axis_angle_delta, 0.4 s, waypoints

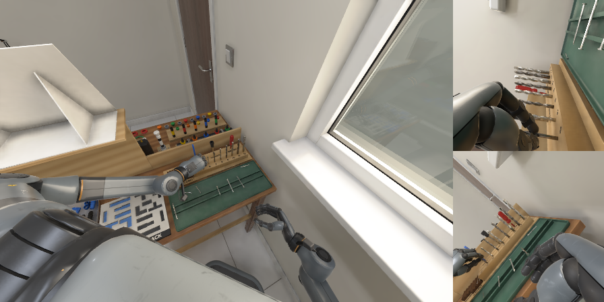R 363 -19 57, -9 98 -17, 99 6 -16, 30, tips 17 23 123, 26 70 125, 6 70 124, -15 70 121. L 510 304 77, 73 28 -62, -61 68 -41, 0, tips 17 -39 123, 24 -55 125, 6 -44 69, -13 -41 62. Base. Head 20 48. Camera 124 27 664, 63 23 -74, 34 -94 0

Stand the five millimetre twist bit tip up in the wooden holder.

right position: 0.0 0.0 0.0; gripper: 3.1; thumb: 0.0 0.0 0.0; index: 0.0 0.0 0.0; middle: 0.0 0.0 0.0; ring: 0.0 0.0 0.0
left position: 0.0 -0.1 -0.9; rotation: 0.94 0.35 -0.01 1.0; thumb: 0.1 -0.3 -0.1; index: 0.0 0.3 -0.1; middle: 0.0 0.0 0.1; ring: 0.0 0.0 0.0
base: 0.0 0.0 0.0
